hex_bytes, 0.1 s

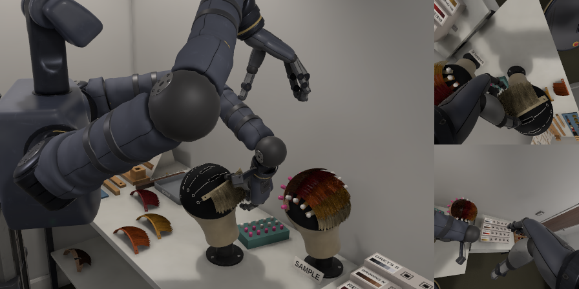R 116 231 895, 0 100 0, 98 0 21, 96, tips 15 -12 123, 21 106 124, 4 106 125, -13 107 122, -28 104 102. L 69 562 1112, -54 37 75, -46 -88 11, 53, tips 16 -1 125, 15 -93 126, 6 -45 63, -10 -43 56, -22 -42 51. Base. Camera 849, 1 36 93, 100 -3 0

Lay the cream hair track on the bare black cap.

80080080080080080000080080080080080080080080080080080080080080080081A7D784E7E47C581E9B3800800800800800800800800800800800800800800800800800800
